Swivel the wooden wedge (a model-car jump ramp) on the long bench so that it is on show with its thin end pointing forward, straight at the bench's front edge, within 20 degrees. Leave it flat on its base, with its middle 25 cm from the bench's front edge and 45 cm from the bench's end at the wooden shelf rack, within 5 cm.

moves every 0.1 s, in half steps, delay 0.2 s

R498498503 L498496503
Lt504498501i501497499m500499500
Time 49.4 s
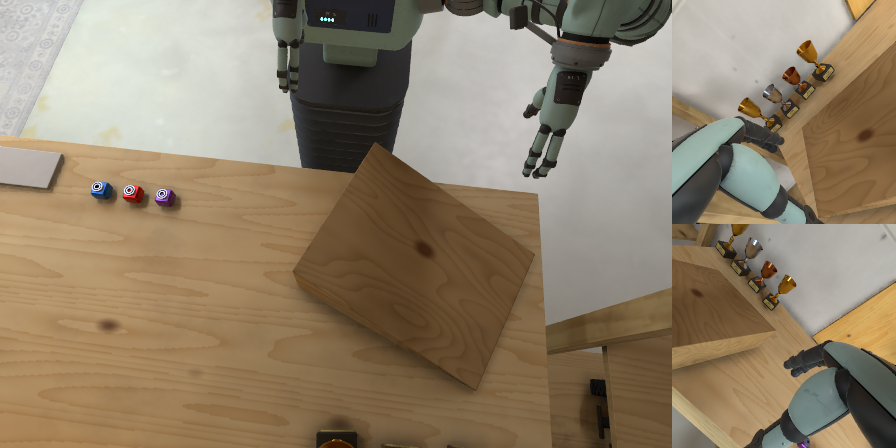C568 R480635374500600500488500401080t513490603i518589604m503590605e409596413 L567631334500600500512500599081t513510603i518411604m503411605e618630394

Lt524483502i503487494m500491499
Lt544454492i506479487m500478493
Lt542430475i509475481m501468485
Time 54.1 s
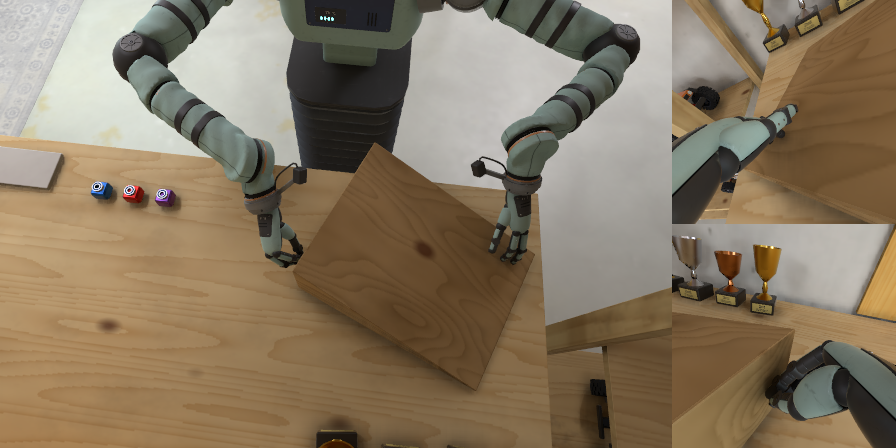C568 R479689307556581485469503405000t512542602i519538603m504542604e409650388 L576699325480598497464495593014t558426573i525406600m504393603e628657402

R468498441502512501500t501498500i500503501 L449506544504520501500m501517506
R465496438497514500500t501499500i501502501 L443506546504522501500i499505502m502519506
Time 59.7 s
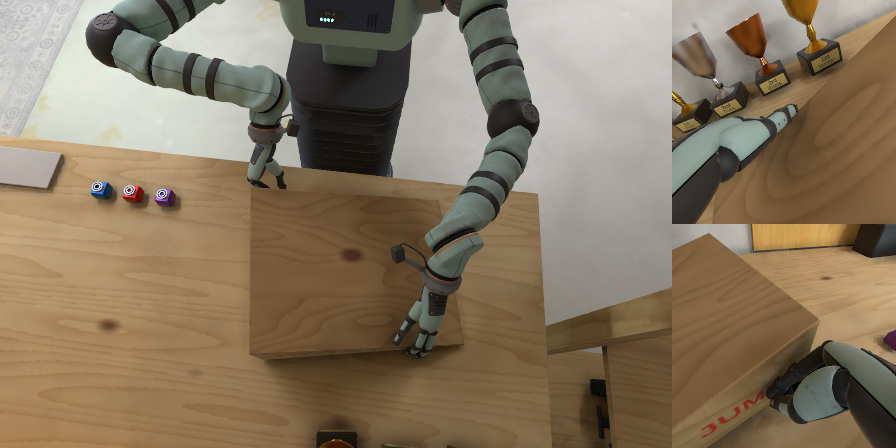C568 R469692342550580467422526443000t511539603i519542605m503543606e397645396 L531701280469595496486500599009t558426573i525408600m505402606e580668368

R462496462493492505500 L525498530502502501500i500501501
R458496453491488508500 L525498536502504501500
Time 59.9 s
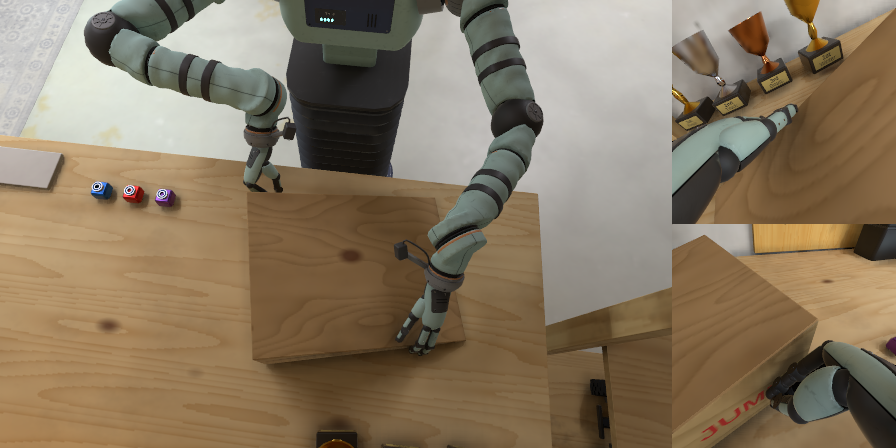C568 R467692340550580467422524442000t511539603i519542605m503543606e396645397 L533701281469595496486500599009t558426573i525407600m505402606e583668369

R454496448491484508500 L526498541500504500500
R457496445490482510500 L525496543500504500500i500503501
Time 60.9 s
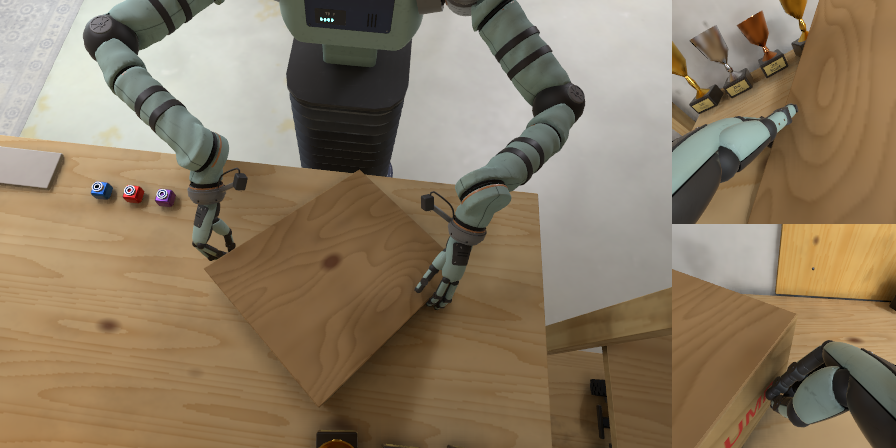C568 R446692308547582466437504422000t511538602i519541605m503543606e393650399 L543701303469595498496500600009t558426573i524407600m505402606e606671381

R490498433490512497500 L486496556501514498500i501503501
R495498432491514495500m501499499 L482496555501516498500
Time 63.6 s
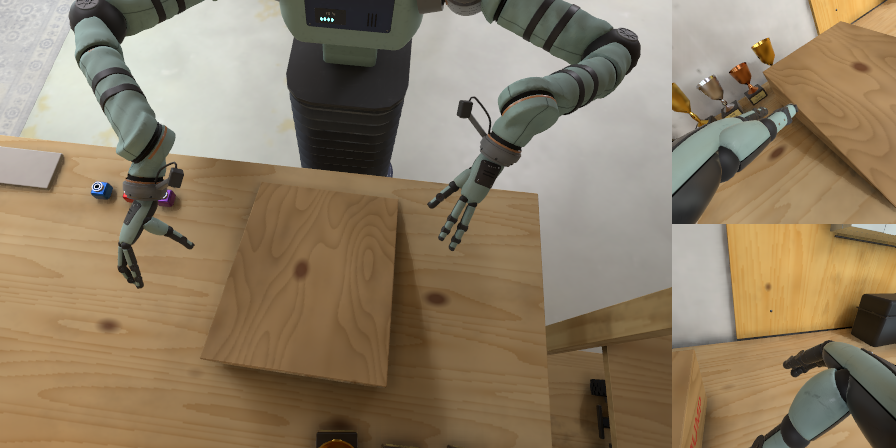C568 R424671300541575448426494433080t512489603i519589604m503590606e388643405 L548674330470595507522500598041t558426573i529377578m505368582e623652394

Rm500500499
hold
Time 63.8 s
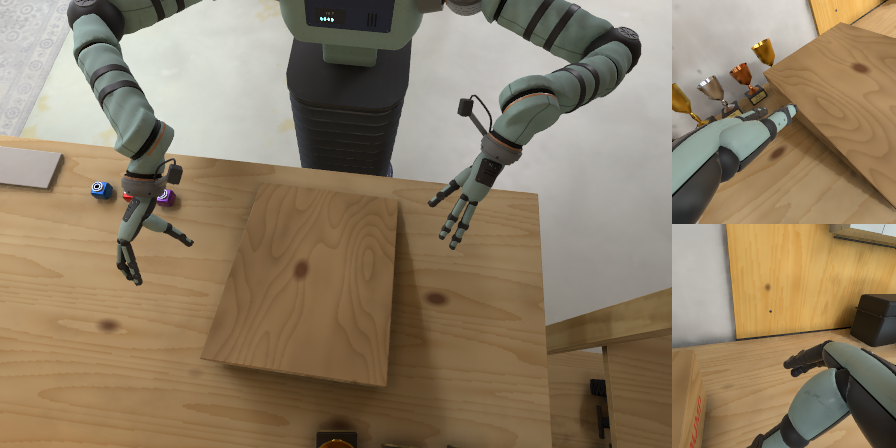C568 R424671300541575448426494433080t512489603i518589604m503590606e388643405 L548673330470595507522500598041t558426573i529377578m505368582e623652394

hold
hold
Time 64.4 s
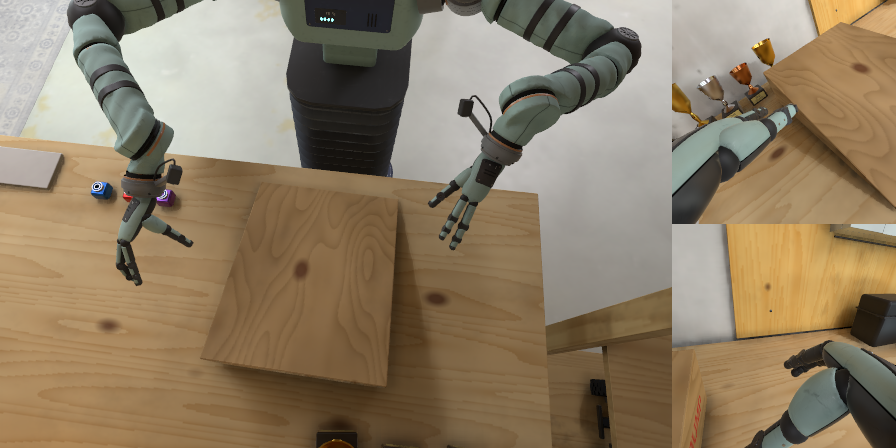C568 R424671300541575449426495433080t512490603i518589604m503590605e388643405 L548673330470595507522500598041t558426573i529377578m505368582e623652394

hold
hold
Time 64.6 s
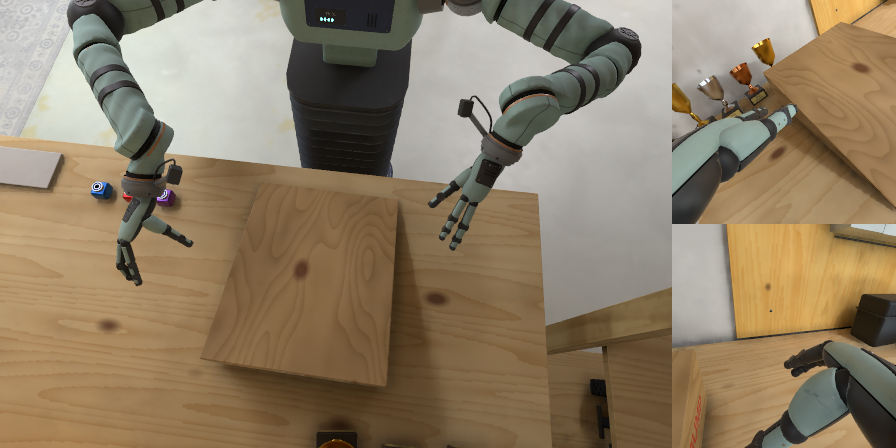C568 R424671300541575449426495433080t512490603i518589604m503590605e388643405 L548674330470595507522500598041t558426573i529377578m505368582e623652394

hold
hold
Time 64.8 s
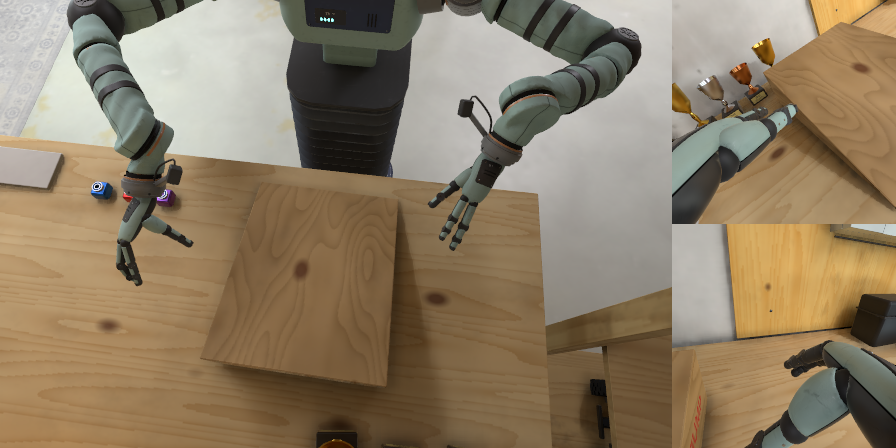C568 R424671300541575449426495433080t512490603i518589604m503590605e388643405 L548674330470595507522500598041t558426573i529377578m505368582e623652394

hold
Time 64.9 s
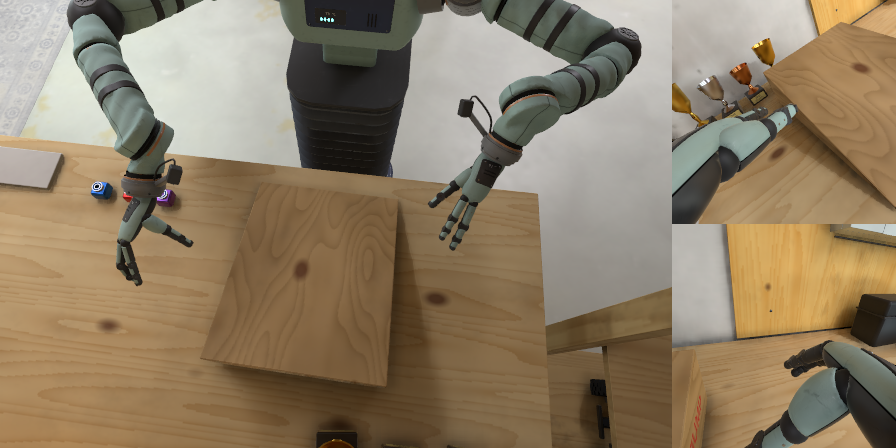C568 R424671300541575449426495433080t512490603i518589604m503590605e388643405 L548673330470595507522500598041t558426573i529377578m505368582e623652394

hold
hold
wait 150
done
